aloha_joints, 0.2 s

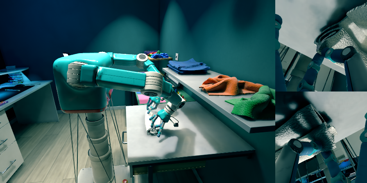R joints 83 24 -109 61 134 -85 -152, 392 -137 795, -65 0 -76, -74 -19 64, 1, tips 0 -7 120, 85 0 118, 0 7 126, -75 0 122. L joints 89 22 -109 69 -48 75 38, 388 82 809, -54 0 -84, 83 -18 -53, 0, tips 0 10 121, 76 0 122, 0 -3 125, -75 0 122. Torso joints 435. Base. Camera 267 -899 1298, 4 94 -33, 100 -5 -3
[1.546, 0.380, -1.896, 1.205, -0.842, 1.313, 0.663, 0.00, 0.000, 0.010, 0.121, 0.076, 0.000, 0.122, 0.000, -0.003, 0.125, -0.075, 0.000, 0.122, 1.447, 0.423, -1.902, 1.064, 2.341, -1.476, -2.661, 0.01, 0.000, -0.007, 0.120, 0.085, 0.000, 0.118, 0.000, 0.007, 0.126, -0.075, 0.000, 0.122, 0.435, 0.000, 0.000, 0.000]

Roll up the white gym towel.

[1.544, 0.372, -1.890, 1.177, -0.835, 1.338, 0.650, 0.00, 0.000, -0.014, 0.103, 0.075, 0.000, 0.122, 0.000, 0.037, 0.083, -0.076, 0.000, 0.121, 1.448, 0.421, -1.900, 1.060, 2.339, -1.478, -2.660, 0.00, 0.000, 0.015, 0.103, 0.086, 0.000, 0.117, 0.000, -0.034, 0.083, -0.076, 0.000, 0.122, 0.435, 0.000, 0.000, 0.000]
